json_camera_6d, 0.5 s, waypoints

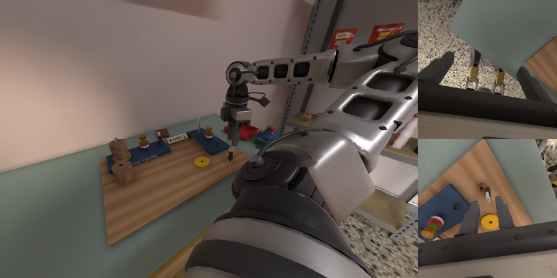R 83 2 486, -1 87 50, 26 48 -84, 28. L -390 55 25, 0 87 50, 43 -45 78, 110. Base. Head -65 30. Camera 347, 0 -87 -50
{"right": {"position": [0.083, 0.002, 0.486], "rotation": [0.967, -0.123, 0.225, 0.256, 0.484, -0.837], "gripper": 0.028}, "left": {"position": [-0.390, 0.055, 0.025], "rotation": [-0.903, -0.213, 0.372, 0.429, -0.448, 0.785], "gripper": 0.110}, "base": [0.000, 0.000, 0.000], "head": [-1.128, 0.519]}

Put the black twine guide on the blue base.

{"right": {"position": [0.082, 0.055, 0.516], "rotation": [0.967, -0.128, 0.222, 0.256, 0.475, -0.842], "gripper": 0.028}, "left": {"position": [-0.390, 0.055, 0.024], "rotation": [-0.903, -0.213, 0.372, 0.429, -0.448, 0.785], "gripper": 0.110}, "base": [0.000, 0.000, 0.000], "head": [-1.127, 0.519]}
